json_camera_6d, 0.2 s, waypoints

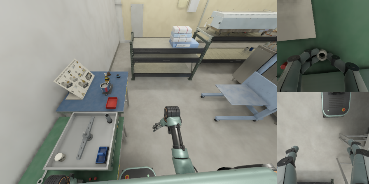R 191 274 709, 0 68 73, -100 5 -5, 126, tips 0 -75 146, 12 74 147, -12 74 147. L -412 613 638, 0 68 74, -98 -13 12, 19, tips 0 18 145, 12 -18 146, -12 -18 146. Base. Camera 1661, 0 -68 -74
{"right": {"position": [0.191, 0.274, 0.709], "rotation": [0.068, 0.733, -0.677, -0.998, 0.050, -0.046], "gripper": 0.126, "thumb": [0.000, -0.075, 0.146], "index": [0.012, 0.074, 0.147], "middle": [-0.012, 0.074, 0.147]}, "left": {"position": [-0.412, 0.613, 0.638], "rotation": [-0.178, 0.725, -0.665, -0.984, -0.131, 0.121], "gripper": 0.019, "thumb": [0.000, 0.018, 0.145], "index": [0.012, -0.018, 0.146], "middle": [-0.012, -0.018, 0.146]}, "base": [0.000, 0.000, 0.000]}

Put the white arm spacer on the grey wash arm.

{"right": {"position": [0.190, 0.274, 0.709], "rotation": [0.068, 0.733, -0.677, -0.998, 0.050, -0.046], "gripper": 0.126, "thumb": [0.000, -0.075, 0.146], "index": [0.012, 0.074, 0.147], "middle": [-0.012, 0.074, 0.147]}, "left": {"position": [-0.414, 0.604, 0.629], "rotation": [-0.179, 0.725, -0.665, -0.984, -0.132, 0.120], "gripper": 0.004, "thumb": [0.000, 0.009, 0.141], "index": [0.012, -0.009, 0.144], "middle": [-0.012, -0.010, 0.144]}, "base": [0.000, 0.000, 0.000]}
